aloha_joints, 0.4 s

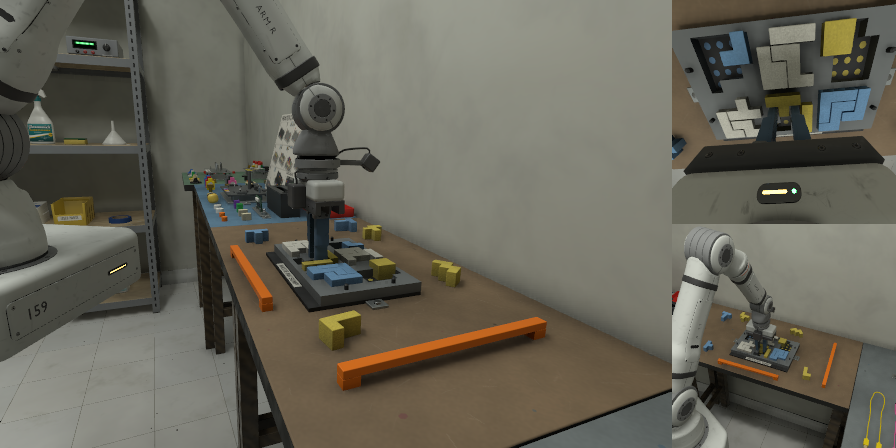R joints -19 28 118 0 33 -8, 495 149 34, 1 0 -100, 46 -89 0, 19. Torso joints 437. Camera 583 -454 221, -9 97 -22, 99 10 2
[-0.331, 0.485, 2.064, -0.002, 0.583, -0.148, 0.17, 0.437]

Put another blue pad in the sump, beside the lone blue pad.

[-0.355, 0.431, 2.067, -0.003, 0.634, -0.123, 0.39, 0.437]
